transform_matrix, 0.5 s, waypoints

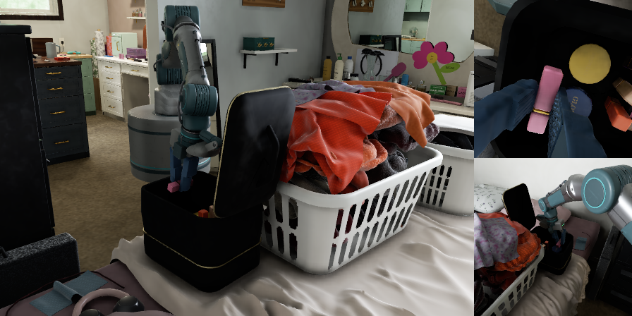R 576 -362 221, -26 -2 -97, 97 5 -26, 19. Camera 1415 -984 647, -68 66 -32, 69 72 2
matrix: -0.051 0.965 -0.257 0.576 0.999 0.048 -0.018 -0.362 -0.005 -0.257 -0.966 0.221; gripper: 0.019

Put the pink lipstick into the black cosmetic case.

matrix: -0.051 0.965 -0.257 0.560 0.999 0.048 -0.018 -0.362 -0.005 -0.258 -0.966 0.141; gripper: 0.010
